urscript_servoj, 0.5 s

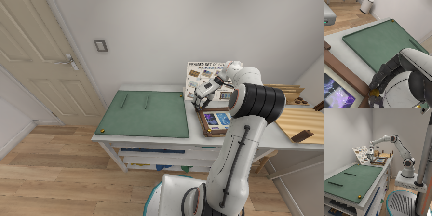R joints 13 32 74 -9 116 -164, 605 -24 67, -1 -1 -100, -33 95 0, 13, tips 21 46 176, 34 79 178, 9 81 178, -14 57 91, -30 56 83. Torso joints 340. Base. Camera 22 168 609, 70 10 -71, 15 -99 0
servoj([0.2278, 0.5630, 1.2974, -0.1505, 2.0317, -2.8633])
rq_move(231)
set_thumb([0.021, 0.046, 0.176])
set_index([0.034, 0.079, 0.178])
set_middle([0.009, 0.081, 0.178])
set_ring([-0.014, 0.057, 0.091])
set_little([-0.030, 0.056, 0.083])
set_torso([0.340])
set_base([0.000, 0.000, 0.0000])

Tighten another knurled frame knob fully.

servoj([0.2858, 0.3604, 1.5959, 0.2207, 1.5329, -2.2774])
rq_move(255)
set_thumb([0.023, 0.063, 0.171])
set_index([0.032, 0.071, 0.175])
set_middle([0.009, 0.073, 0.174])
set_ring([-0.014, 0.058, 0.083])
set_little([-0.029, 0.058, 0.076])
set_base([0.000, 0.000, -0.0001])
